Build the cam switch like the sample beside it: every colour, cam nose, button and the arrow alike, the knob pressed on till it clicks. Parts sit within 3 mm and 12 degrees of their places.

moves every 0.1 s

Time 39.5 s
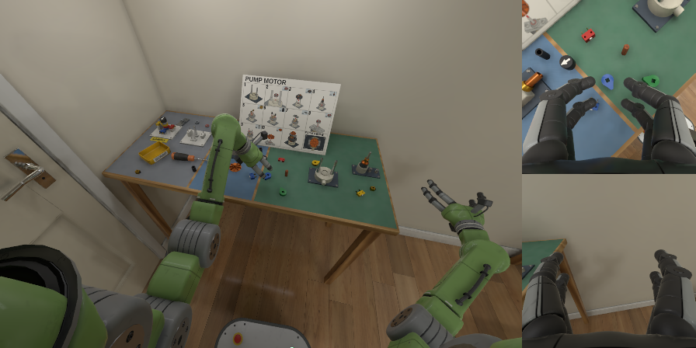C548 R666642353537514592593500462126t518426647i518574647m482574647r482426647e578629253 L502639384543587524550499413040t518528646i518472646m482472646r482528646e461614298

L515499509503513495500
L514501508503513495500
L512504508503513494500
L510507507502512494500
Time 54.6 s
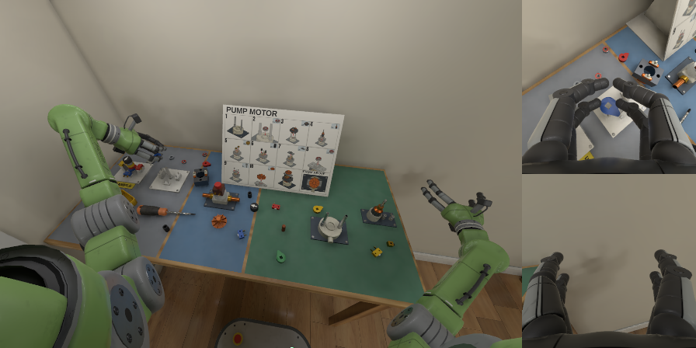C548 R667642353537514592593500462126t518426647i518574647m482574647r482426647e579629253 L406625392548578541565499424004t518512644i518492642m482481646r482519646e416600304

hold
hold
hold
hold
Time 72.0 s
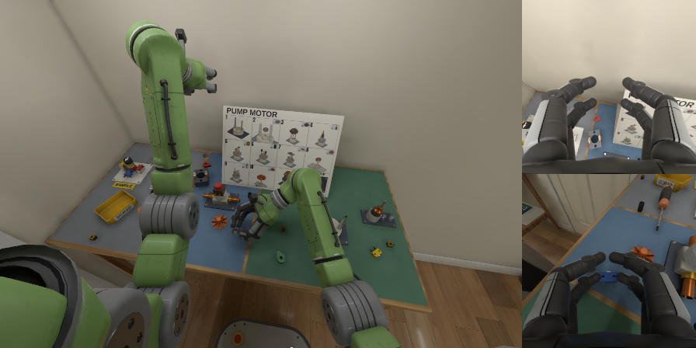C548 R482646323423558473467500594004t518488644i518508642m482519646r482479646e544620265 L455567401502557582600500498036t518526647i518474646m482473646r482527647e453593304

R501499499
R501498499500501500500
R500493499500504500500e501504497
R500488501500507500500
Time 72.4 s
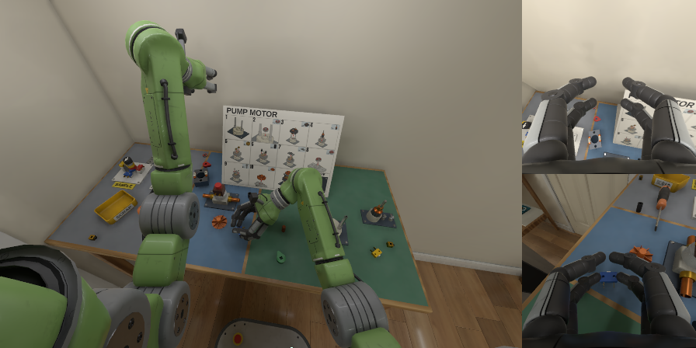C548 R482644323422558475470500595004t518488644i518508642m482519646r482479646e544620264 L455567401502558582600500497036t518526647i518474646m482473646r482527647e453593304

R499484504500510500500
R499481509500513501500
R498483514500515501500
R496483519500517500500
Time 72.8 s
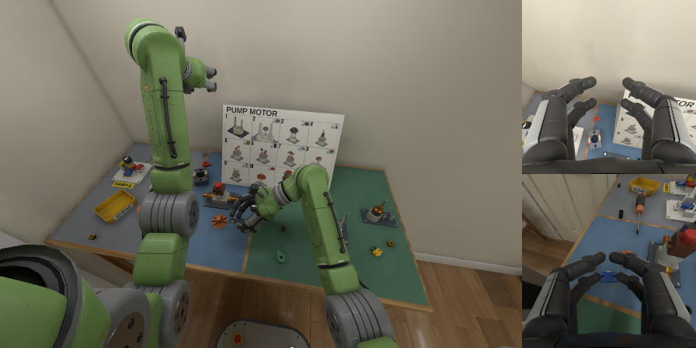C548 R481637328419557490488500599004t518488644i518508642m482519646r482480646e545620261 L455566401502557582600500497036t518526647i518474646m482473646r482527647e453592305

R495483521500518500500
R496483521501518501500
R496484521501518501500
R496484521500518500500
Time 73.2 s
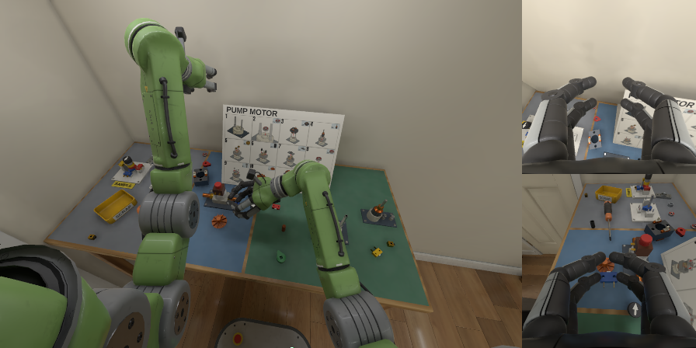C548 R479629339418557512515500599004t518488644i518508642m482519646r482480646e544620260 L455566401502558582600500498036t518526647i518474646m482473646r482527647e453592305

R496483521500518500500
R495483522501518500500
R495482523501518500500
R495481523501518500500
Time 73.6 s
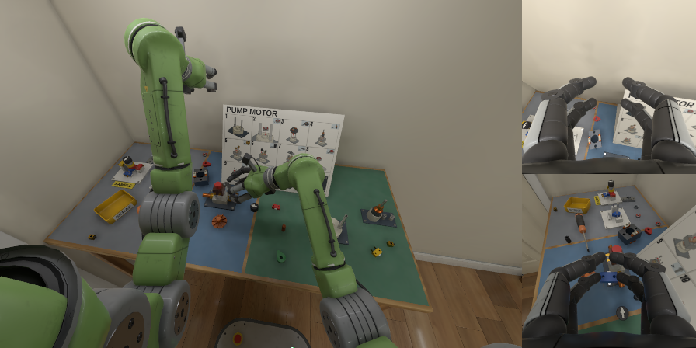C548 R477622350425557533540500592004t518488644i518508642m482519646r482480646e542619261 L455566401502557582600500498036t518526647i518474646m482473646r482527647e453592305

R494482523501517501500
R494484521500515500500
R496486518500512500500
R497488514501509500500
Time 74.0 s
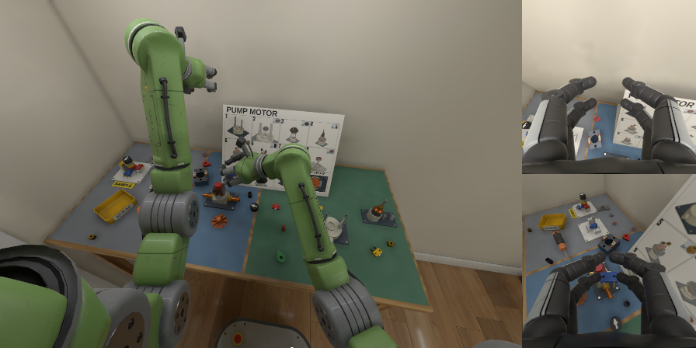C548 R475615360433556549559500580004t518488644i518508642m482519646r482480646e539616265 L455566401502557582600500498036t518526647i518474646m482473646r482527647e453592305

R499493508501506500500
hold
hold
hold
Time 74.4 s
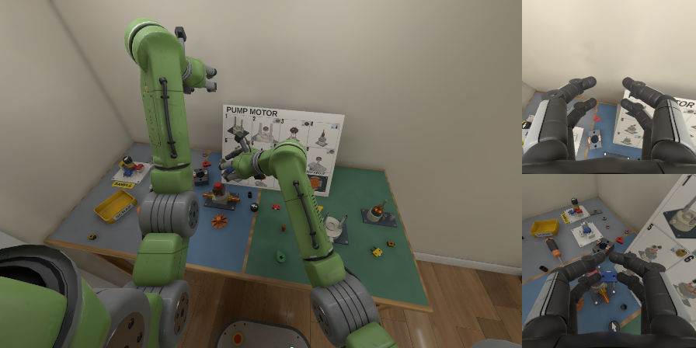C548 R475613362436556553564500577004t518488644i518508642m482519646r482480646e538615265 L455566401502557582600500498036t518526647i518474646m482473646r482527647e453592305

hold
B499505500
B496513500
B494522499
